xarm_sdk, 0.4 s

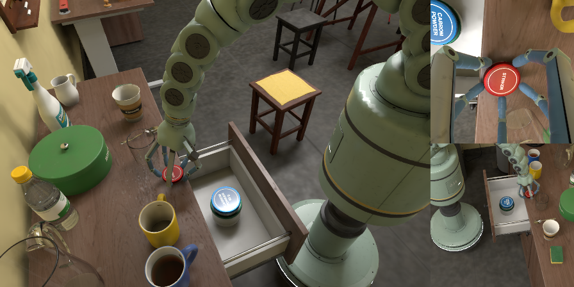R 540 242 244, 17 13 -98, 99 -2 17, 60, tips 0 -37 191, 35 -11 191, 21 29 192, -21 29 192, -35 -11 191. Camera 238 599 851, 28 -61 -74, -92 -38 -4
arm.set_servo_cartesian([540.0, 242.4, 244.0, 170.3, -7.4, 90.2])
arm.set_gripper_position(281)
arm.move_thumb(0.0, -37.2, 191.4)
arm.move_index(35.3, -11.5, 191.2)
arm.move_middle(20.9, 28.7, 191.5)
arm.move_ring(-21.4, 29.4, 191.8)
arm.move_little(-35.2, -11.4, 191.3)

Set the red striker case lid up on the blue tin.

arm.set_servo_cartesian([539.8, 241.7, 246.3, 170.3, -7.4, 90.2])
arm.set_gripper_position(180)
arm.move_thumb(0.0, -14.9, 184.6)
arm.move_index(4.6, -1.6, 181.2)
arm.move_middle(3.4, 4.3, 181.6)
arm.move_ring(-1.4, 2.1, 180.3)
arm.move_little(-5.8, -1.8, 181.4)
